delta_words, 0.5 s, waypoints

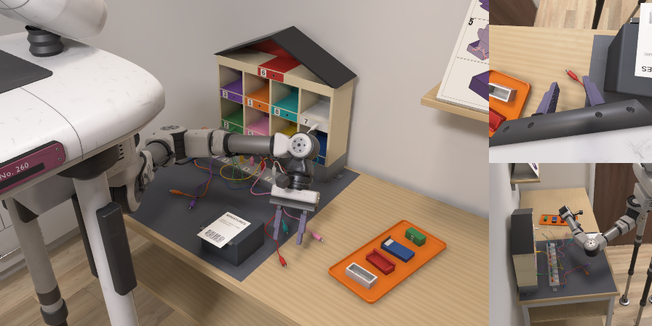R 91 805 936, -19 83 -53, -94 0 34, 46. Base. Camera 865, -1 53 85, 100 2 0

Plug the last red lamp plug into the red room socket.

R left 8 down 42 near 23 tipnear 8 ccw 1 tipleft 3 B500500500
